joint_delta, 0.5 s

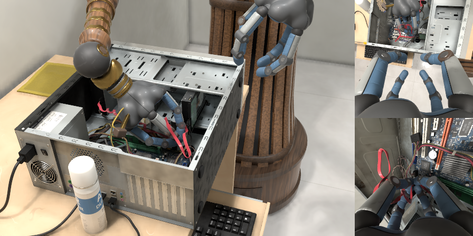R joints 22 47 -60 53 80 -80 148, 754 -34 57, -16 62 -77, -71 -61 -35, 3, tips 0 -11 178, 11 -2 178, -2 12 179, -11 2 178. L joints -53 78 98 110 -53 -102 -5, 685 130 269, 19 -41 -89, -64 -74 21, 56, tips 0 38 179, 38 0 179, 0 -38 179, -38 0 179. Torso joints 447. Camera 1497 262 719, -74 -29 -60, -34 94 -3

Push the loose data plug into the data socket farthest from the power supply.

R498499500502498504501497t500523484i467502474m502465474r534499474 L500500500499499499501500t500500500i500500500m500500500r500500500
